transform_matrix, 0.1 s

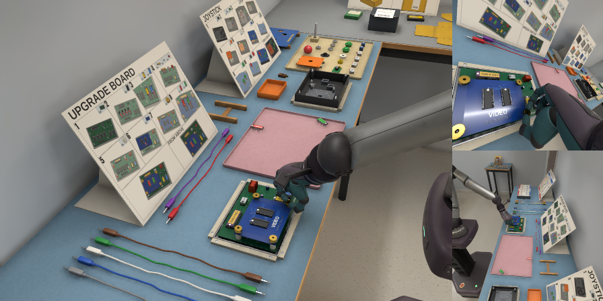R 442 140 31, 0 0 -100, 77 -64 0, 4, tips 18 33 107, 19 58 108, 7 45 63, -10 43 56, -22 41 51. Base. Camera 276 859 693, 33 -75 -57, -92 -39 -3
matrix: 0.641 0.767 0.001 0.442 0.767 -0.641 -0.005 0.140 -0.003 0.004 -1.000 0.031; gripper: 0.004; thumb: 0.018 0.033 0.107; index: 0.019 0.058 0.108; middle: 0.007 0.045 0.063; ring: -0.010 0.043 0.056; little: -0.022 0.041 0.051
base: 0.000 0.000 0.000

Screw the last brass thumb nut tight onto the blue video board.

matrix: 0.920 0.392 -0.002 0.441 0.392 -0.920 -0.006 0.142 -0.004 0.005 -1.000 0.031; gripper: 0.001; thumb: 0.018 0.034 0.106; index: 0.019 0.057 0.107; little: -0.021 0.041 0.051
